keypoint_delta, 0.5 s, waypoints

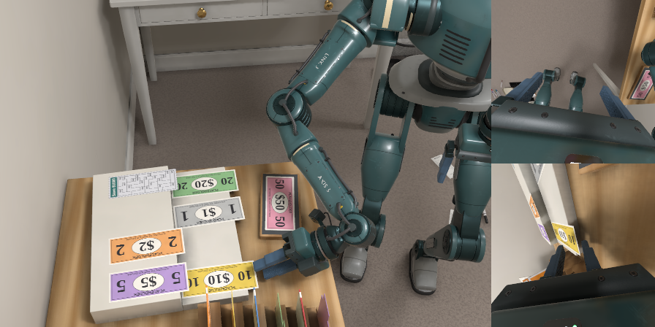R 34 983 576, -86 50 -12, 49 87 7, 33. L 426 791 652, 0 100 0, -98 0 20, 110. Base. Camera 1809, 0 75 66, 100 0 0

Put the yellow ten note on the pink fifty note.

R474510497500500500500500500 L500500500 B500500500
